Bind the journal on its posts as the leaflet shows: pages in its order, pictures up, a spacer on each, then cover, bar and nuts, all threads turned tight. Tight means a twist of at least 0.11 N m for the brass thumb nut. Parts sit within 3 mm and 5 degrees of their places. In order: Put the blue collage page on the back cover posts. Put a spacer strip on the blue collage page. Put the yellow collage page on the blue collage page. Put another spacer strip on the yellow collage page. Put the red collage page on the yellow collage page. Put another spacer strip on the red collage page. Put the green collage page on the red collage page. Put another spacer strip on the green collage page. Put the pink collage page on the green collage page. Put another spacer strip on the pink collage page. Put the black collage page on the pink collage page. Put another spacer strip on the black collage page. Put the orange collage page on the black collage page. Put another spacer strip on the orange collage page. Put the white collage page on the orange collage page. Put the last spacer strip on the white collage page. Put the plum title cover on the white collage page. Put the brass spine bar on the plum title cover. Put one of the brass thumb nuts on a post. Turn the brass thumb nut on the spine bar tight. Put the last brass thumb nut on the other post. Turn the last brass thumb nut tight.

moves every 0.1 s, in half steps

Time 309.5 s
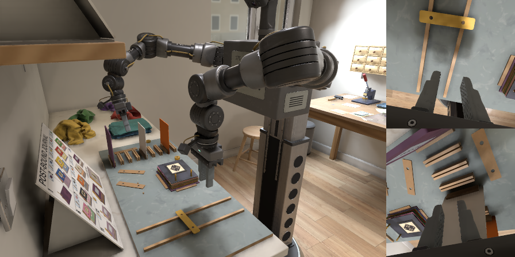C522 R423607510523596482474524594021e442516571 L506610412500600500453500588031e544514372

R439594552524462540500e495520457
R447592547522464536500e493544474
R461578536517472529500e494550486
R477556522510482519500e496542495
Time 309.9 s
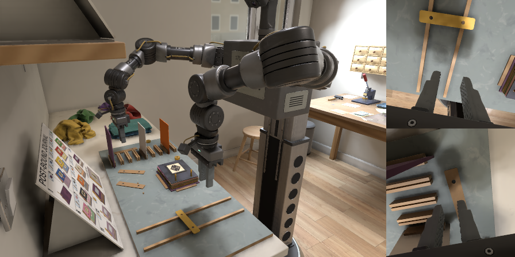C522 R413622518505600497453505588021e441523565 L506610412500600500453500588031e544514372

R491532509505492512500
hold
R502506501501498503500
hold
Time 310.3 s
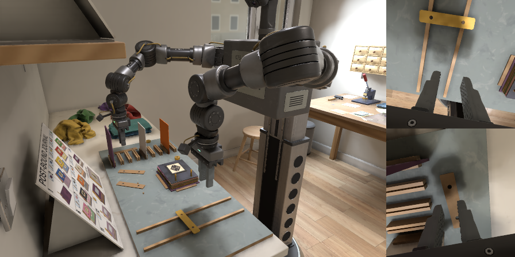C522 R412626519500600500449500586021e440526565 L507610412500600500453500588031e544514372

hold
R502508501500500500515
R503518504
R505530507
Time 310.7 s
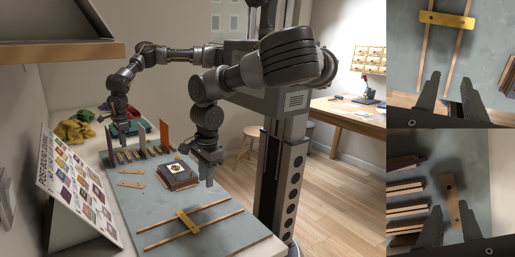C522 R412628520500600500449500586025e440527564 L506610412500600500453500588031e544514372

R504536509
R503536506
R501532503
R500522500
